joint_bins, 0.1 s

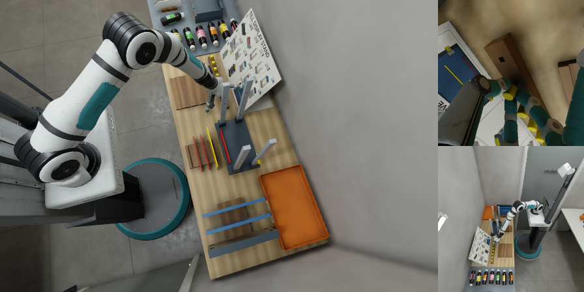R joints -32 62 90 -64 10 -6, 637 312 50, 42 7 -91, -17 99 0, 13, tips 0 -15 148, 113 -37 129, 8 11 148, -9 11 147, -112 -36 130. Torso joints 838. Base. Camera 423 -254 1026, 11 29 -95, 96 -27 3

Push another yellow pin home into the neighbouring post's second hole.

128 125 130 132 128 124 0 128 136 123 126 128 130 124 122 123 133 122 123 130 129 130 128 128 128 128
